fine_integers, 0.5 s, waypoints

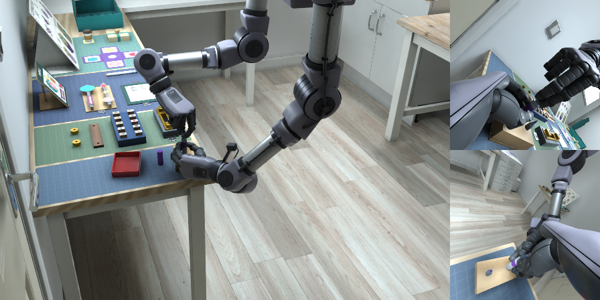R 298 -85 119, 0 0 -100, -71 71 0, 4, tips 17 38 124, 21 58 126, 5 56 125, -12 43 56, -28 40 51. L 297 -78 75, 14 -99 0, -99 -14 0, 10, tips 15 -33 125, 21 -58 125, 5 -58 124, -12 -43 55, -28 -40 51. Base. Camera 444 1184 854, -18 -83 -53, -98 21 1
29758,-8465,11862,-12001,29030,-31,390,1717,3808,12382,2141,5812,12561,500,5584,12475,-1181,4325,5594,-2773,4008,5064,29713,-7837,7500,13081,-11385,13127,971,1523,-3350,12454,2141,-5801,12501,500,-5840,12414,-1179,-4299,5543,-2767,-3978,5052,0,0,0

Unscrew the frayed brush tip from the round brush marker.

29703,-8406,11827,-9564,29915,-25,1153,1802,3426,12409,2155,6319,12574,500,5978,12457,-1163,4253,5580,-2736,3943,5128,29721,-7733,7419,13083,-11386,13100,0,1924,-6206,11257,2052,-4322,11942,500,-4835,11983,-1163,-4260,5569,-2746,-3986,5045,-3,2,0
